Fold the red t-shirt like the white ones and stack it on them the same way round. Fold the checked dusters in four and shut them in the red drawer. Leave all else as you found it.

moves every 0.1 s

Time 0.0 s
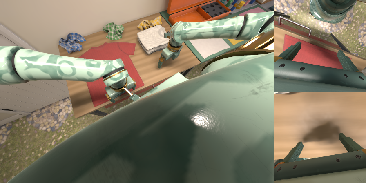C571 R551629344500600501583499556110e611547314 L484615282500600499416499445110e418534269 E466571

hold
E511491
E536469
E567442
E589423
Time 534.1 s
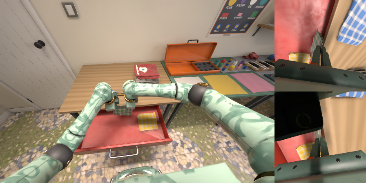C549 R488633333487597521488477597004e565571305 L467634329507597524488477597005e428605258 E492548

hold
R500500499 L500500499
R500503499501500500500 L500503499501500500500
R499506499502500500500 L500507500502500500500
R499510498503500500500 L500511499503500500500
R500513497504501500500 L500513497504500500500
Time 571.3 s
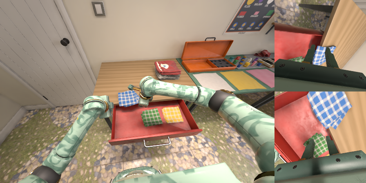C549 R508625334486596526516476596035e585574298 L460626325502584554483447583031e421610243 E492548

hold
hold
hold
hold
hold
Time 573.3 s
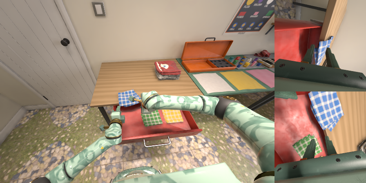C549 R510627333483583553499446584029e590580294 L472641331497539592495408539034e419613234 E492548

R502503498513498500497 L502507517506500501500
R501502498512499500500 L499506518
R501503498511499500500 L497505518
R500502499508499501500 L496503516
R501501499506500501500 L497502511
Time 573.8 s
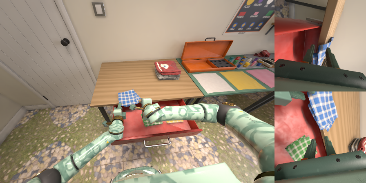C549 R510629332482571568497430572026e592584289 L472644340496534594496406534034e422612240 E492548

L499501506
hold
L500499500
hold
L500499499500500500491
L500498500
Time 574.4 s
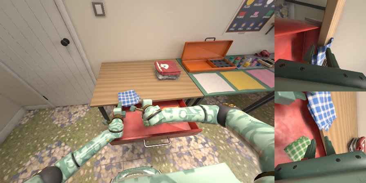C549 R511629332482569570498428570026e592585289 L472645342497534594496406534033e422612241 E492548

L499497501500500499484
L499496501
L500496501500500500492
L500496501
R500500500 L500496501500501500495
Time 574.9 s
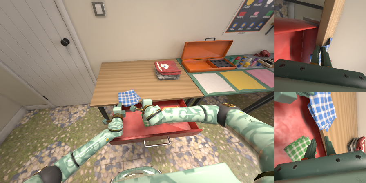C549 R511629332482569570498428570026e592585289 L472643342497534594495406534007e422611241 E492548

L499496501
L499497501
hold
L500499500
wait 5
L501499499
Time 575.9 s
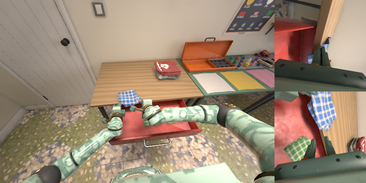C549 R511629332482569570498428570026e592585289 L471642343498534594496406534003e421611241 E492548

hold
hold
hold
L500497500
L500494500
L500490501
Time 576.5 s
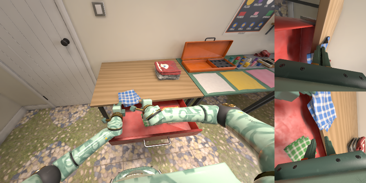C549 R511629332482569570498428570026e592585289 L472640343498534594496406534003e421611241 E492548

L499487501500499500500
L499485502e497498505
L500486502
L500486503
L499487504
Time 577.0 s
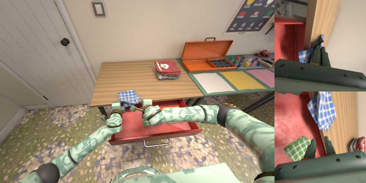C549 R511629332482569570498428570026e592585289 L471633344497534594495406534003e420610243 E492548

L499489504
L500492503
L500495502
hold
hold
hold
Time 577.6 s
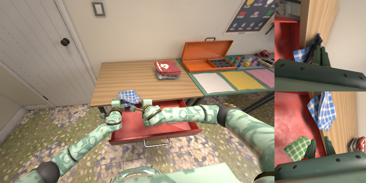C549 R511629332482569570498428570026e592585289 L471630345497534594495406534003e420610244 E492548

R496501501502499500500
R491503503505497501506
R487506505508496502500
R484507506510496502504
R482508507511495503500
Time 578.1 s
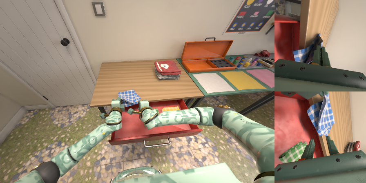C549 R504632334477560577496420560036e589587289 L471631345497534594495406534003e420610244 E492548

R481508507512495503504
R482508507512495503500
R481507506512495503504e487505501
R481507506512495503500
R482507506511495503500
